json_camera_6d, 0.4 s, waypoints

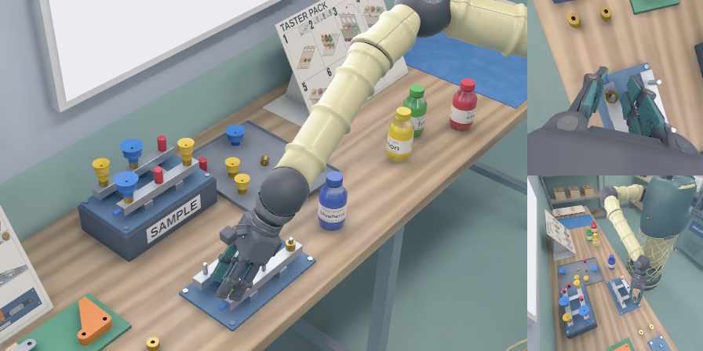R -68 206 1551, -45 77 45, -26 -60 76, 35. Camera 1996, 0 -79 -61
{"arm": {"position": [-0.068, 0.206, 1.551], "rotation": [-0.851, -0.227, -0.473, -0.262, -0.597, 0.758], "gripper": 0.035}}

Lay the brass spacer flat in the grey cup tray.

{"arm": {"position": [-0.065, 0.158, 1.535], "rotation": [-0.858, -0.244, -0.451, -0.229, -0.606, 0.762], "gripper": 0.035}}
